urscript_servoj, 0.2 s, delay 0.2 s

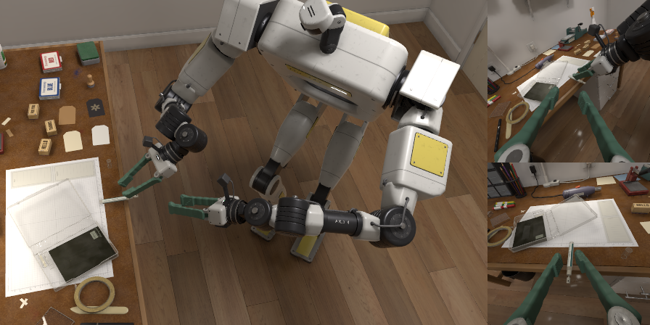R joints 61 26 -21 122 -50 -107 -79, 654 -356 52, 68 -47 -56, -57 -82 0, 27. L joints 104 15 -63 85 -44 2 -145, 670 -154 147, 14 -91 -39, -90 5 -43, 42. Torso joints 254. Camera 1369 333 1386, -58 -26 -77, -50 86 9
servoj([1.0613, 0.4541, -0.3658, 2.1348, -0.8786, -1.8653, -1.3707]) # right
rq_move(199) # right
servoj([1.8230, 0.2656, -1.1046, 1.4816, -0.7715, 0.0330, -2.5319]) # left
rq_move(168) # left
set_torso([0.254])

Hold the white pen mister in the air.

servoj([1.1067, 0.5433, -0.4687, 2.0470, -0.9220, -1.7785, -1.1901]) # right
